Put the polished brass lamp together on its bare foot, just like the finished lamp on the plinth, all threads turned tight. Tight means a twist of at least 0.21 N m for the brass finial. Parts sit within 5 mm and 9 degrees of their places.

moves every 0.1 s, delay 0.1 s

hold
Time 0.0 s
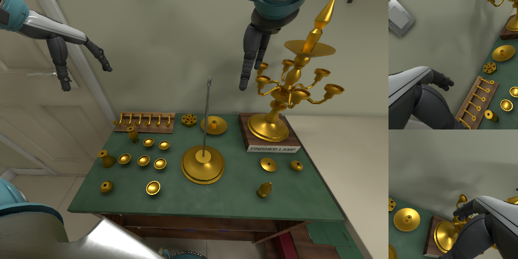C546 R532538329500600500542500591096t515488623i521606624m504606625e580508265 L432544338500600500458500409096t515512623i523394624m506394625e377543285

hold
Li501500500
Li502500500m501500500
Li502500500m502500500
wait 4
R501500499
R509500494
R519501487 L500502500t500498501i501506501m500503500
R531502479500501501500 L499511503498500496500t500492501i501511501m500508500
R540502474500502501500 L497522506496501492500t500488501i500514501m500512500
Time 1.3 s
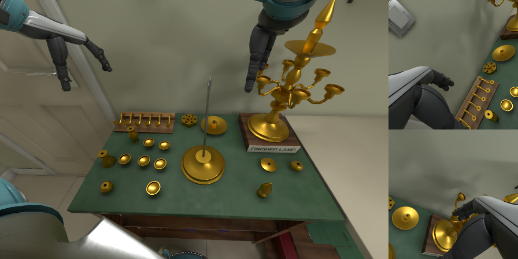C546 R536538327500600500542500591096t515488623i521606624m504606625e584509263 L432545338500600500458500409096t515512623i523396625m506394625e377544285

R544503471500502501500 L495536511494501488500t500487501i500512500m500512500
R544504470500502501500e543506469 L494546514493502485500i500511500m500512500
R544505469500503501500 L495551517492502483500i500511500m500512500
R544505469500504501500 L496552518492502483500t500497498i500510500m500512500
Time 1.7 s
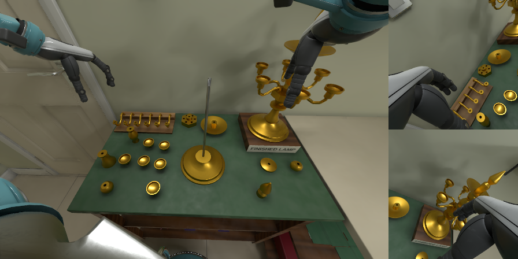C546 R553540315498600501545500589096t515488623i521606624m504606625e602512253 L431558342516598492456500410071t515497626i524413626m506409625e376553279

R544506469500505501500 L497551520492502483500t500493499i500505500m500506500
R544507470500505501500 L498549521492502484500t500490500i500503500m500505500
R543508470500506501500 L499539518493502487500t500499500m500501500e501499504
R543508469500507502500e525512456 L499528513495502491500t500492500i500506499m500506499e501496506
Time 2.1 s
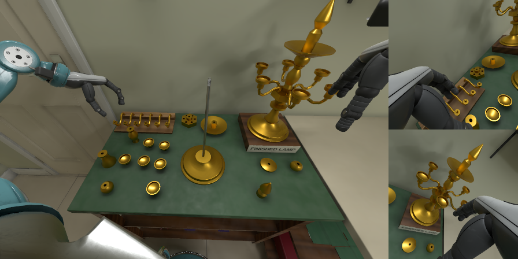C546 R571542302497600503550499586096t515488623i521606624m504606625e617517238 L431579350539590479453500412055t515491624i524421626m506419625e376560276

R544508469500508502500e522513453 L499515507498501495500t500499500i500501500m501502500e501498504
R544508469501509502500e518513452 Lt500496500
R543509469501510502500e515516452 Lt500494499i500501500m500503500
R543509469501511502500 Lt501484498i499507499m500508498
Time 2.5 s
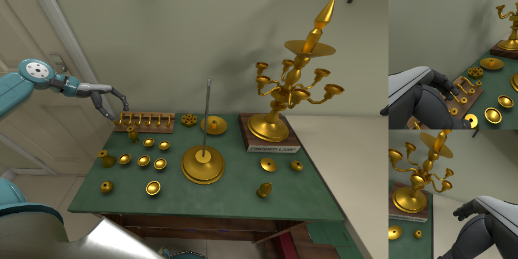C546 R589546290494600505560500580096t515488623i521606624m504606625e626523218 L431587353546585474451500413048t515487625i524424625m507423625e377558277

R543508470501511502500 Lt500499500i500499500m499500500
R541507471502511502500
R533506476502510501500 Lt499507501m500495501
R524505483501507501500
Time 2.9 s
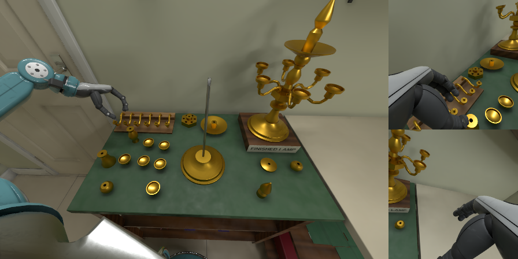C546 R607549277492599508571500570096t515488623i521606624m504606625e630530199 L431586353546585474451500413041t515481624i524425625m506425625e376559277

R513503492500504501500
hold
hold
hold
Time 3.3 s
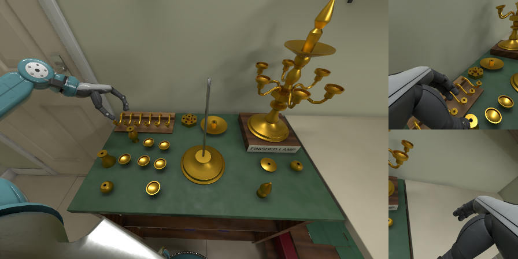C546 R613550273491599510576500565096t515488623i521606624m504606625e629532192 L431586353546585474451500413045t515484625i524423625m506423625e376559277

B496500500
B484502500
B469504500
B456505500
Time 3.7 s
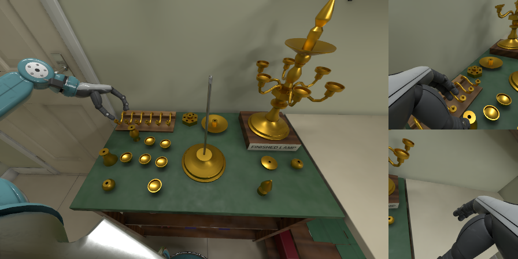C546 R613551273491599509576501565096t515488623i521606624m504606625e630532192 L431586353546585474451500413046t515484625i524423625m506423625e377558278

B448506500
B447506499
B453506499
B465504500
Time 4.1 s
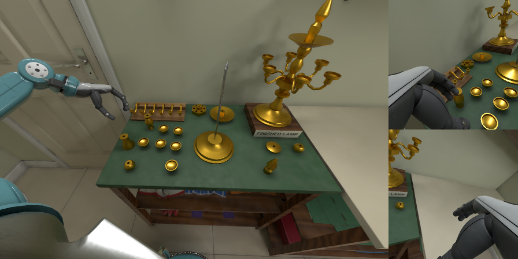C546 R613550273491599510576500565096t515488623i521606624m504606625e631532195 L431586353546585474451500413046t515484625i524423625m506423625e378559280

B481502500
hold
hold
hold
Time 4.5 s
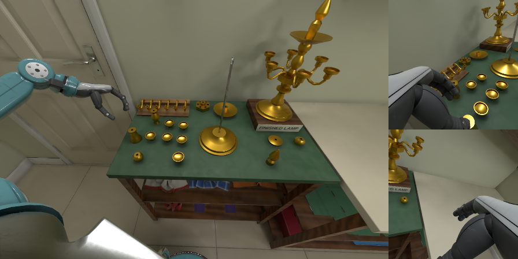C546 R613550273491599510576500565096t515488623i521606624m504606625e629532192 L431586353546585475451500413046t515484625i524423625m506423625e376559277

hold
hold
hold
hold
L495509502498499497500
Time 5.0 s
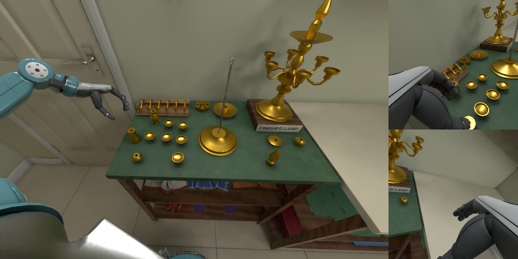C546 R613550273491599510576500565096t515488623i521606624m504606625e629532192 L431586353546585474451500413046t515484625i524423625m506423625e376559277

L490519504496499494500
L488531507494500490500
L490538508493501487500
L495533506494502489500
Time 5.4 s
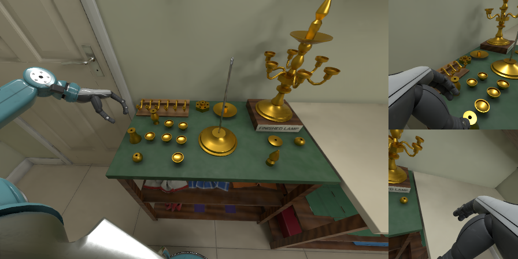C546 R613550273491599510576500565096t515488623i521606624m504606625e629532192 L428593354553580470451499413046t515484625i524423625m506423625e377560278

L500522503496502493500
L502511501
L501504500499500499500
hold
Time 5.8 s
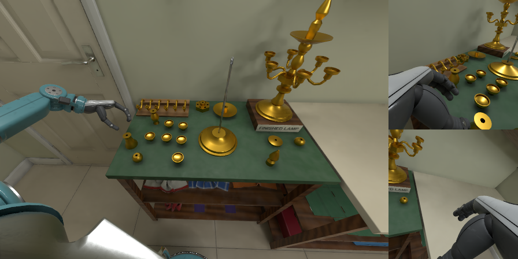C546 R613550273491599510576500565096t515488623i521606624m504606625e629532192 L428603356561571464449500414046t515484625i524423625m506423625e379561283

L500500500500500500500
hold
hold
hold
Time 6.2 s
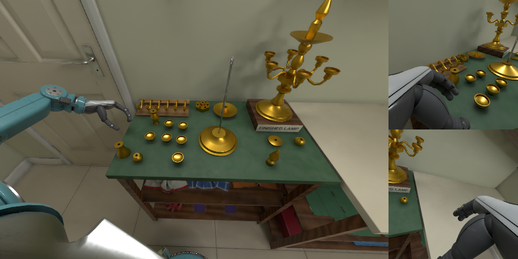C546 R613550273491599510576500565096t515488623i521606624m504606625e629532192 L428603356561571464449500414046t515484625i524423625m506423625e379561283

L495499490
L490498479e492504478
L484497467500501499500
L483496462
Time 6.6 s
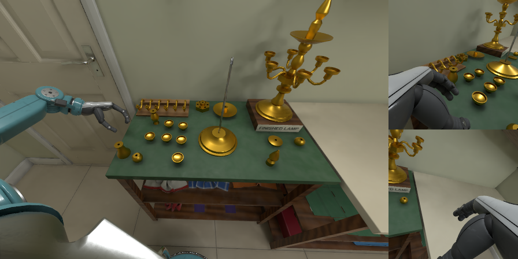C546 R613550273491599510576500565096t515488623i521606624m504606625e629532192 L426603352561571464449500414046t515484625i524423625m506423625e378562279

L488500467500500500500
L496504477
L500504489
hold
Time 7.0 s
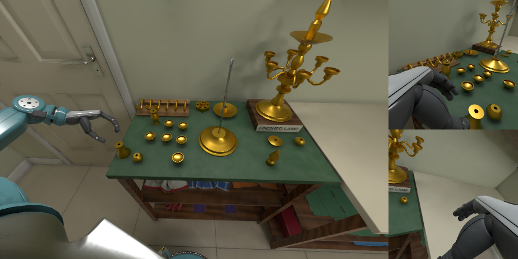C546 R613550273491599510576500565096t515488623i521606624m504606625e629532192 L421603339561571464449500414046t515484625i524423625m506423625e376568265

hold
L501500500
hold
L504505498
